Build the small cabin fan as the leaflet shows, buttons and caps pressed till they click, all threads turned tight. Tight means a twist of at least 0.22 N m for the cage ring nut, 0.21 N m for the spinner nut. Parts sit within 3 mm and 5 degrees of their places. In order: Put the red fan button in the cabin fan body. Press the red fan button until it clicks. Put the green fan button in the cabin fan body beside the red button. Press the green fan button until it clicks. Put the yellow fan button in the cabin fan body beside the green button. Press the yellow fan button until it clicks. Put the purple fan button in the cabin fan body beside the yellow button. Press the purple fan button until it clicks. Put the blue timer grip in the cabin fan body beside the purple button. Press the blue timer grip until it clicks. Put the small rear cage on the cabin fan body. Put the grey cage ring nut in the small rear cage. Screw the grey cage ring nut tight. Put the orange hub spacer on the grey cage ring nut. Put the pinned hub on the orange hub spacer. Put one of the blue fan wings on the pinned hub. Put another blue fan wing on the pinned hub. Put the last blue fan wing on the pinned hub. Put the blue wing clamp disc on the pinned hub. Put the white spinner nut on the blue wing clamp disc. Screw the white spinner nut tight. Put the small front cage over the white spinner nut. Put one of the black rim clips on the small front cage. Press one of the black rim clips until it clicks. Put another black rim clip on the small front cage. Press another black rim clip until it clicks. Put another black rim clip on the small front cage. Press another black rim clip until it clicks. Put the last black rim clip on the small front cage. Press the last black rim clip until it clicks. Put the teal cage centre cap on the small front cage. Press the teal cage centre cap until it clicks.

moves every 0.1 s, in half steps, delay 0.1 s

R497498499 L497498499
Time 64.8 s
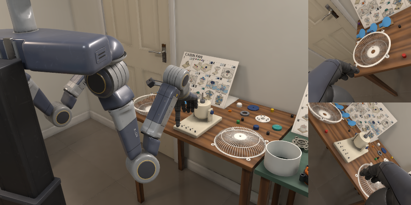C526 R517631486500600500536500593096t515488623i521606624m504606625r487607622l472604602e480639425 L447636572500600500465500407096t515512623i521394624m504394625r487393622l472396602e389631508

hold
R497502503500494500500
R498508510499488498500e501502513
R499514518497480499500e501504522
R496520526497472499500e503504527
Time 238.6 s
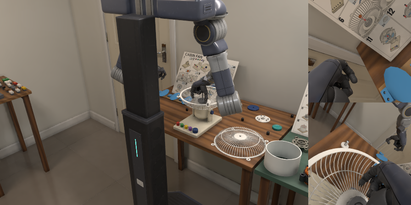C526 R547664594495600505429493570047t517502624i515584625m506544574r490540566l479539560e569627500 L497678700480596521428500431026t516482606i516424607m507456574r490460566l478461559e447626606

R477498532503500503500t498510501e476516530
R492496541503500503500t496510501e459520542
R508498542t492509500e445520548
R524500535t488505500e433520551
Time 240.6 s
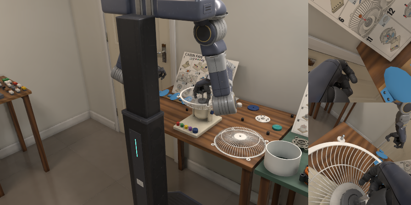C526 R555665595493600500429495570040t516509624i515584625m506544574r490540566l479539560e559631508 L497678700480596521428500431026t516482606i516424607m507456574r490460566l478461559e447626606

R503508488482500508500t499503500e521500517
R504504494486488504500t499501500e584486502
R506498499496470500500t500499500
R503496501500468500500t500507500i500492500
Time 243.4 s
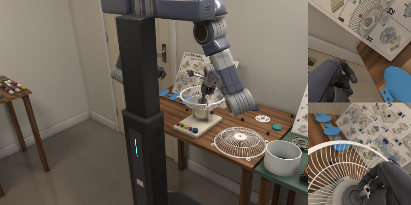C526 R556665593485599503522500598029t515517624i515576625m506545563r490543556l478541551e573621489 L497678700480596521428500431026t516482606i516424607m507456574r490460566l478461559e447626606

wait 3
R501500497
hold
hold
Rt501517497i502484497
Rt500505500i500495500
Rt500499500i500501500
Rt500498500i500502500
Rt500497500i500503500
Rt500495500i500504500m500500501
Rt500495500i500505500m500499505r500499502l501498503
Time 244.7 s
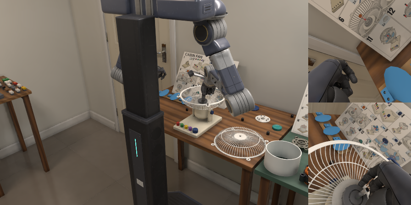C526 R557665593485599503521501598034t515514625i515580625m506545563r490543556l478541551e573621489 L497678700480596521428500431026t516482606i516424607m507456574r490460566l478461559e447626606

Ri500503500m500498507r500498506l500498505
Rt500499500m500499507r500498504l500499504
Rm500500506r500499506l500500502
Rr500499505l500500502
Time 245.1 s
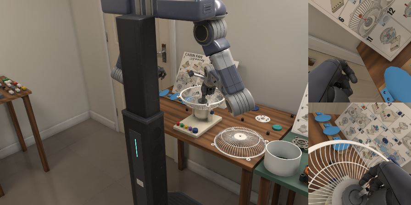C526 R556665593485599503521500598039t515510625i515584625m506543570r490541560l478540555e573621489 L497678700480596521428500431026t516482606i516424607m507456574r490460566l478461559e447626606

Rm500500503r500499505
Rr500500502
Rr500500501l501500502
hold
R499500498500494500500e516494502
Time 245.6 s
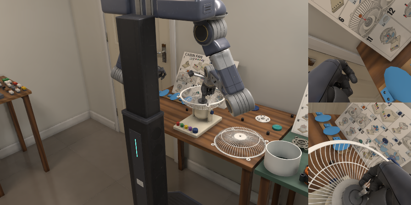C526 R556665593485599503521500598039t515510625i515584625m506543574r490540566l479539558e573621489 L497678700480596521428500431026t516482606i516424607m507456574r490460566l478461559e447626606

R499502498500470500500l500500501e557480510
R499502498500448500500
R500498500501440502500
R499498503501438502500e577468536
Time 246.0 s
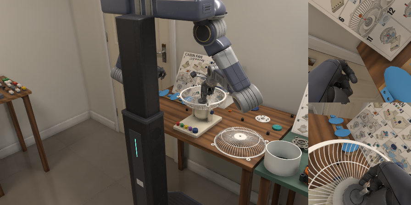C526 R556666593484599498495501600039t515510625i515584625m506543574r490540566l479539559e588615493 L497678700480596521428500431026t516482606i516424607m507456574r490460566l478461559e447626606

R496498502502438499500
R496498500502438499500e566466550
R497498499501438502500
R496498500501438502500
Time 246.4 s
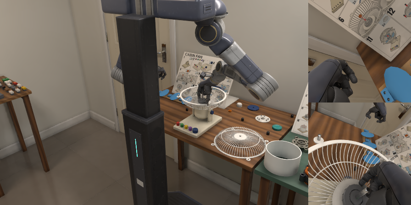C526 R556666593487599492450501586039t515510625i515584625m506543574r490540566l479539559e602608504 L497678700480596521428500431026t516482606i516424607m507456574r490460566l478461559e447626606

R496498500501438502500
R496498500501444502500t500504500i500495500
R497498499500468500500t500511500i500489500
R498498496500490500500t500511500
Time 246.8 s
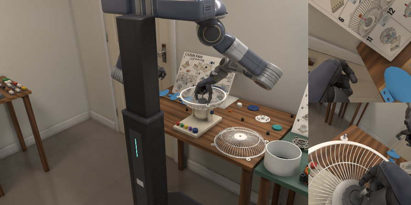C526 R556665594491599487418500558035t515512625i515581625m506543574r490540566l479539559e608604516 L497678700480596521428500431026t516482606i516424607m507456574r490460566l478461559e447626606

Rt500503500i500497500
R498500496t501510498i502489498m500500497r500500498l500500498
Rt502519496i503480496r500500497
R499500498500504500500t502521496i503478496m500500497r500500497l501500497
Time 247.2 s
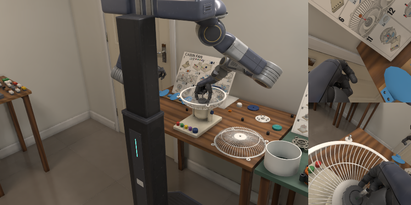C526 R556665594491599487417500556030t515515624i515577625m506543573r490540565l478539558e608605516 L497678700480596521428500431026t516482606i516424607m507456574r490460566l478461559e447626606

R500500496500524500500t502524495i503476494m500500497r500500497
R500500496500544500500m500500497r500500497l501501498
R499500494499550498500m500500497r500500497l500500498
R500500496499552498500t503523495m500500497r500500497l500500498
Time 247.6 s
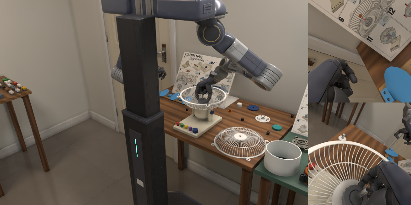C526 R556665593488599489435500576029t513516624i515577625m506543568r490540561l479540555e604607507 L497678700480596521428500431026t516482606i516424607m507456574r490460566l478461559e447626606

R500500496500552500500
R500500496500552500500t505523496i502476495m500500497r500501497l500501498
R500500496500552500500
R500500496500552500500
